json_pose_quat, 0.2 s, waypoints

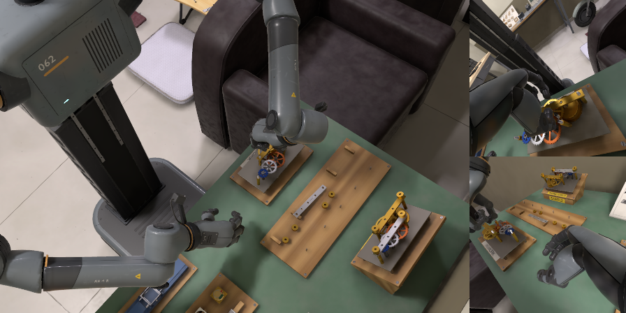R 440 20 63, -39 55 -74, 90 41 -16, 30, tips 17 23 123, 26 70 125, 6 70 125, -15 71 121. L 406 240 79, 0 -1 -100, 98 19 0, 8, tips 17 -29 108, 25 -63 109, 6 -44 74, -13 -40 66. Base. Camera 793 -230 1158, -35 32 -88, 75 66 -7
{"right": {"position": [0.440, 0.020, 0.063], "rotation": [0.340, -0.526, -0.769, -0.126], "gripper": 0.030, "thumb": [0.017, 0.023, 0.123], "index": [0.026, 0.070, 0.125], "middle": [0.006, 0.070, 0.125], "ring": [-0.015, 0.071, 0.121]}, "left": {"position": [0.406, 0.240, 0.079], "rotation": [0.001, 0.634, 0.773, -0.004], "gripper": 0.008, "thumb": [0.017, -0.029, 0.108], "index": [0.025, -0.063, 0.109], "middle": [0.006, -0.044, 0.074], "ring": [-0.013, -0.040, 0.066]}, "base": [0.000, 0.000, 0.000]}

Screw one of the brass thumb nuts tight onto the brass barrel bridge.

{"right": {"rotation": [0.340, -0.526, -0.770, -0.126], "index": [0.026, 0.069, 0.125], "ring": [-0.015, 0.070, 0.121]}, "left": {"position": [0.405, 0.240, 0.099], "rotation": [0.001, 0.634, 0.773, -0.005], "gripper": 0.007, "thumb": [0.017, -0.029, 0.107], "ring": [-0.013, -0.041, 0.066]}}
